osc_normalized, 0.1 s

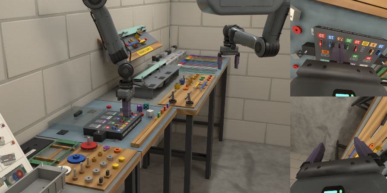R 504 -218 175, 0 0 -100, 0 100 0, 94. L 138 444 62, 0 0 -100, -86 52 0, 4. Base. Camera -1393 677 610, 94 -20 -29, -21 -98 0

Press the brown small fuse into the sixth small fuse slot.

[0.000, 0.000, 0.000, 0.000, 0.000, 0.000, -1.00, -0.001, -0.002, -0.013, 0.000, 0.000, 0.000, 1.00, 0.000, 0.000, 0.000]
